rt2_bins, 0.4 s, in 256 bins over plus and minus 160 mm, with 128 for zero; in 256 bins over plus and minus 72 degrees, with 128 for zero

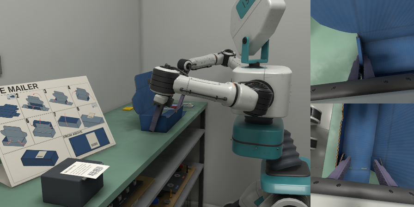R 495 -171 898, 27 25 -93, 96 3 29, 76. L 482 76 879, 33 1 -94, 4 -100 0, 9. Base. Camera 20 1237 1249, 35 -91 -20, -93 -36 -1

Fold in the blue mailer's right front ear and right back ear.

0 128 110 130 135 128 130 124 128 128 128 128 128 128 245 128 128 128
